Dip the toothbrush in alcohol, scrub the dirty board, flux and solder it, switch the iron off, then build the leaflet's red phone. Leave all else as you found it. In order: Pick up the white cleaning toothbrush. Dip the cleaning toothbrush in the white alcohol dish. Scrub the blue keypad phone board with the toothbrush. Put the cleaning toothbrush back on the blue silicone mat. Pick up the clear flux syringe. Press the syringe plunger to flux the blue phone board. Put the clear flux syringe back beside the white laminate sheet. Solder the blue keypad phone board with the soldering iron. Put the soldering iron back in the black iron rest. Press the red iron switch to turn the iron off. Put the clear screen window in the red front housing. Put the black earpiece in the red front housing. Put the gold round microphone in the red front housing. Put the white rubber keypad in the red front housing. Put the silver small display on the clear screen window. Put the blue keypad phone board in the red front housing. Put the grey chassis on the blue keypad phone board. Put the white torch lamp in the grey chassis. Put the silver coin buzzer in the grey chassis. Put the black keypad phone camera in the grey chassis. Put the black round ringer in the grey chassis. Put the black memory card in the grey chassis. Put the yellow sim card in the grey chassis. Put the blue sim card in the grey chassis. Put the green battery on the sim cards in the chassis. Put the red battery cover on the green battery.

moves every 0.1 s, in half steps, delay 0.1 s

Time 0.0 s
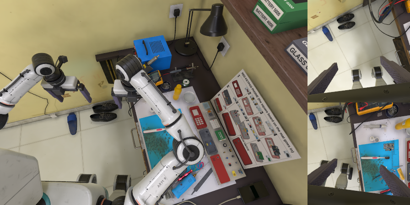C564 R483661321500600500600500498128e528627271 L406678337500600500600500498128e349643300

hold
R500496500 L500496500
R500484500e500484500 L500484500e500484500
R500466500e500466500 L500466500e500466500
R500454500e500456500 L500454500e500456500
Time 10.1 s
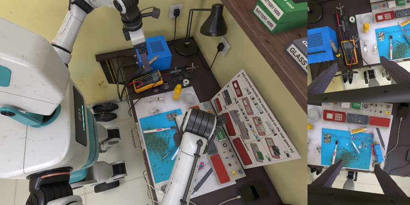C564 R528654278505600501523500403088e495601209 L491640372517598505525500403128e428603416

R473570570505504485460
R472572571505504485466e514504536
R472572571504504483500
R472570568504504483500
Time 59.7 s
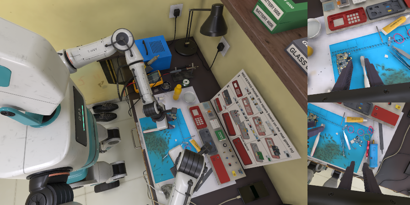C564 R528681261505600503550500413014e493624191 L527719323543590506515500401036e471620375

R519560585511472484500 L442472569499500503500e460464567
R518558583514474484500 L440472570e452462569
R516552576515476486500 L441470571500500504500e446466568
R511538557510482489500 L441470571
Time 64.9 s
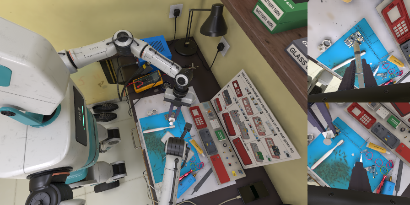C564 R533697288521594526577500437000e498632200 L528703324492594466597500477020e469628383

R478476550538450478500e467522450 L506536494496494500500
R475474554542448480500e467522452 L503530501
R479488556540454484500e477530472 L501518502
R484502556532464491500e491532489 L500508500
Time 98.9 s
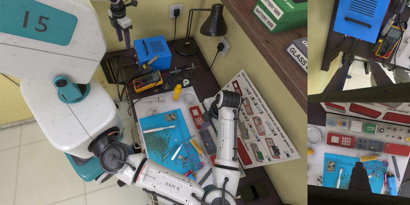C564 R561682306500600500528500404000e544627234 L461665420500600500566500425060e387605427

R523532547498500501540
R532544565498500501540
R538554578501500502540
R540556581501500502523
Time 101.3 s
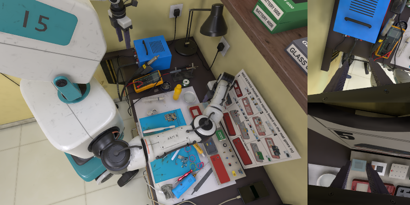C564 R583722353497600499528500404046e545643291 L461666420500600500566500425060e387605427

hold
hold
R502500499500502500490
hold
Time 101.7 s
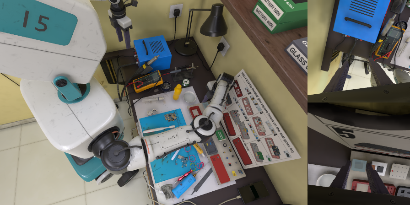C564 R583722353497600499527500404046e545643291 L461666420500600500566500425060e387605427

R500500500
hold
hold
hold
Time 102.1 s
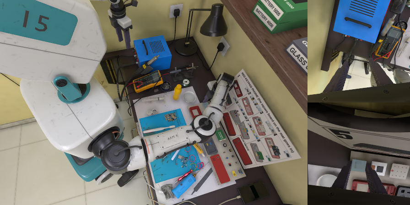C564 R583722353497600499527500404041e545643291 L461666420500600500566500425060e387605427

hold
hold
R501484502
R497470499
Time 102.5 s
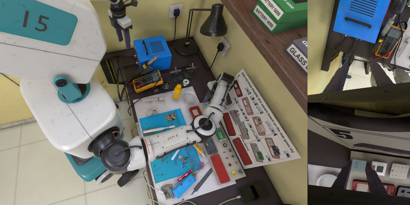C564 R583722353497600499527500404041e545643291 L461666420500600500566500425060e387605427

R480460487
R457462471e521474437
R436476456e521478418
R421496448e515488416
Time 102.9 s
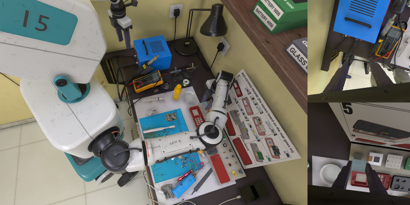C564 R577714349498600500527500404041e548639283 L461665420500600500566500425060e387605427

R438520459
R464538478
R483540492
R494528499
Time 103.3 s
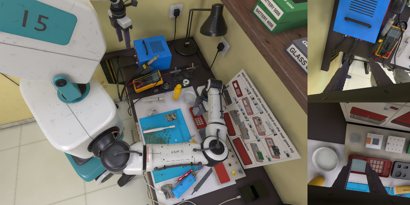C564 R566719342497600499527500404041e550639270 L461666420500600500566500425060e387605427

R500514500
hold
hold
hold
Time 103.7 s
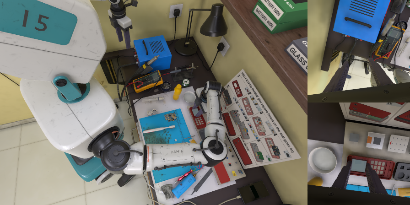C564 R566721341497600499527500404041e550641270 L461666420500600500566500425060e387605427

R500500500500500500514
R500500500500500500503
hold
hold
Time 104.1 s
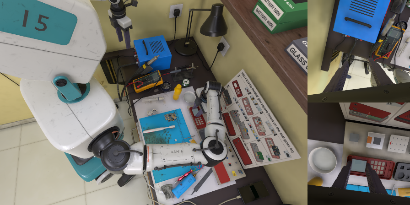C564 R566721341497600499527500404041e550641270 L461666420500600500566500425060e387605427

hold
hold
hold
hold
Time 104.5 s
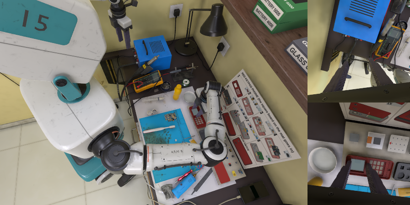C564 R566721341497600499527500404044e550641270 L461666420500600500566500425060e387605427

R500484500
R504470495500500500479
R519462474
R537466447
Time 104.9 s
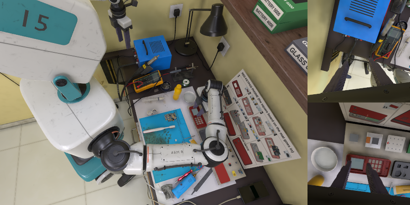C564 R567717341497600499527500404044e550639270 L461666420500600500566500425060e387605427

R550480427
R557494415e498492442
R560500409e496490443
R560500409
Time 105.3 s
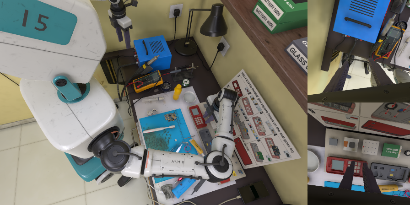C564 R578713324497600500527500404023e550637258 L461665420500600500566500425060e387605427

R560502409
R561500410
R561500410
R561500410499498498500
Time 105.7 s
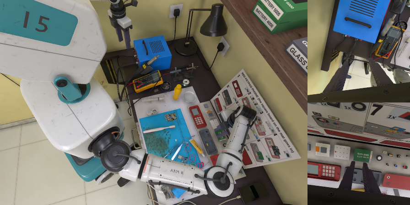C564 R592713304497600500527501404023e548637247 L461665420500600500566500425060e387605427

R560502412
R553504420e499496487
R536514448
R517520475
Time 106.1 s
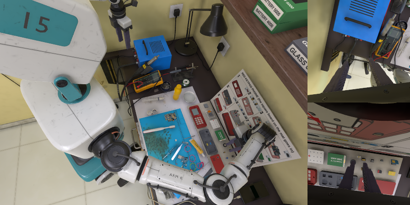C564 R604714287497600500528500404023e547637241 L461666420500600500566500425060e387605427

R505518492
hold
hold
hold
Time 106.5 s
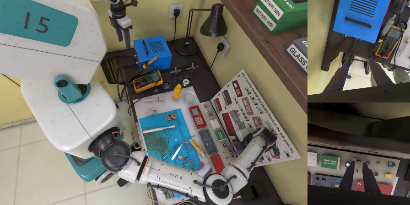C564 R605717285497600499528500404023e547638241 L461665420500600500566500425060e387605427

R500506500
R497514499498502501500
R497518499
R498516501
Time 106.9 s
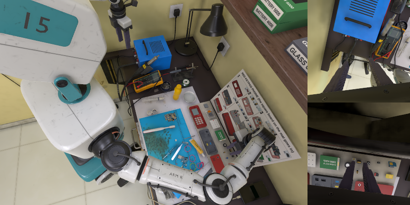C564 R604719285497600499527500404023e547638241 L461665420500600500566500425060e387605427

R500510500
hold
hold
R501500502502500499487
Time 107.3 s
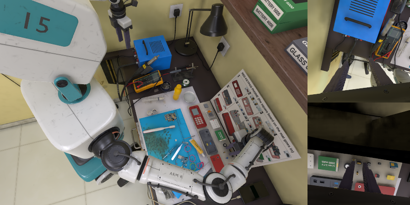C564 R604721285497600499527499404023e547639242 L461666420500600500566500425060e387605427

hold
R500500500500500500500
hold
hold
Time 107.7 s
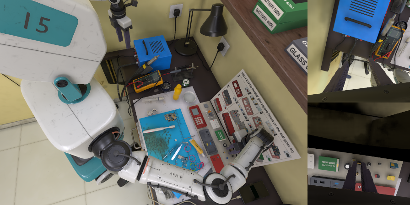C564 R605721285497600499527500404013e547639242 L461666420500600500566500425060e387605427

hold
hold
hold
R500486500
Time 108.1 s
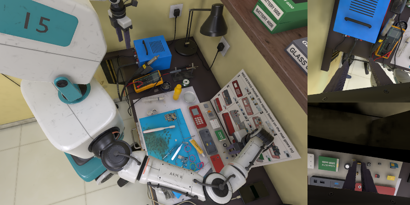C564 R605721285497600499527500404013e547639242 L461666420500600500566500425060e387605427

R498474504500498500500
R487466520500484500500
R473468543500468500500
R461480565500454500500
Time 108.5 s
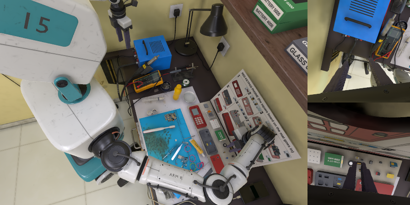C564 R603715288497600499535500406013e547637241 L461665420500600500566500425060e387605427

R451494579501444502500
R444500584503440501500e508498528
R444500584503440501500e509496532
R446500585503438501500e509498540
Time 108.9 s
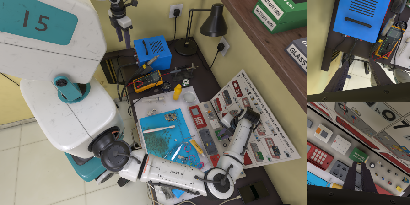C564 R592713305498600499570500429013e548637245 L461665420500600500566500425060e387605427

R447502584503438501500e509502544
R447500584503440501500e508500545
R447500584503440501500e506502551
R447498584501440502500
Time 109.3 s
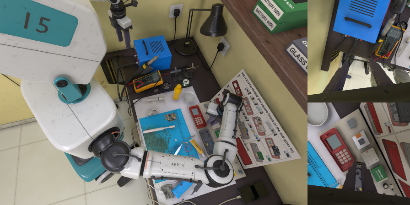C564 R580714323498600499595501468013e550637255 L461666420500600500566500425060e387606427

R447500584501440502500
R448502581503442501500
R450502578503446501500
R465516556501460502500
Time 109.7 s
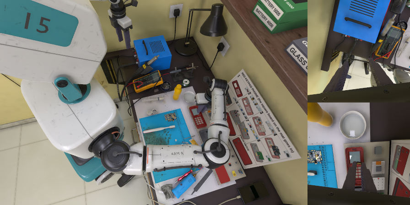C564 R569714341498600499599502512013e550638268 L461666420500600500566500425060e387606427

R479530530501478502500
R490532511
R498522501502498499500e499504503
R500512500e500496504
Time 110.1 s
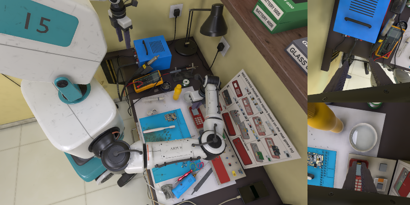C564 R564719347497600499596503527013e550640275 L461665420500600500566500425060e387606427

Re500498500
R500500500500500500500
hold
hold
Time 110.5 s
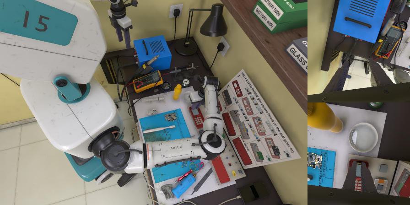C564 R564720347497600499596503528013e550640275 L461666420500600500566500425060e387605427

hold
R500502500
R500504500
R500504500
